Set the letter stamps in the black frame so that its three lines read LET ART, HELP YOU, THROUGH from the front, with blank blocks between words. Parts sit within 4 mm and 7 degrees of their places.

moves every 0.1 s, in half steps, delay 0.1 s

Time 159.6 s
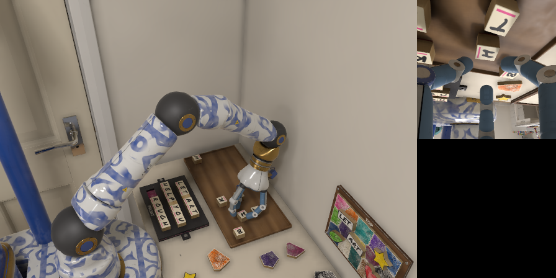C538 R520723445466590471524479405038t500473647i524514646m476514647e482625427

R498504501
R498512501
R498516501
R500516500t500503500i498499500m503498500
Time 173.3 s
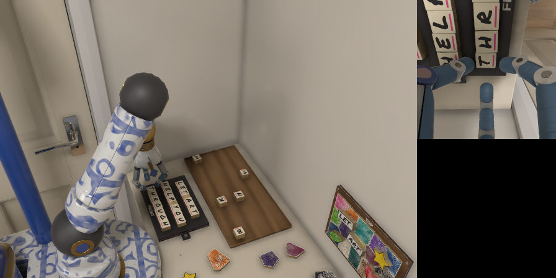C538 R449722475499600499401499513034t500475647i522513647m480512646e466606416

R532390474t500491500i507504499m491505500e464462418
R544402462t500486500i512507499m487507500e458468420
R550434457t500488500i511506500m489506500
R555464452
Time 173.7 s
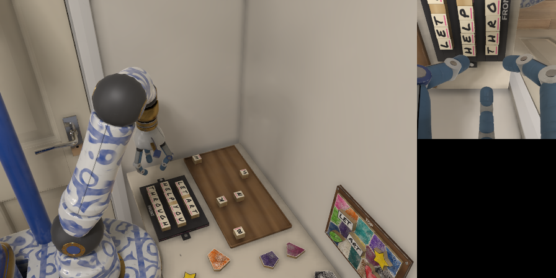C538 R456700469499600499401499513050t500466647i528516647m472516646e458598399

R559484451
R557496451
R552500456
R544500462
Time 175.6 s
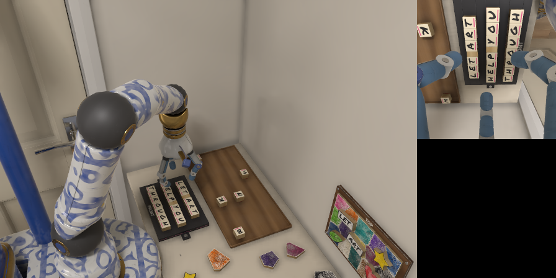C538 R475696453498600499401498513065t500459647i535520647m465520647e457598383

done
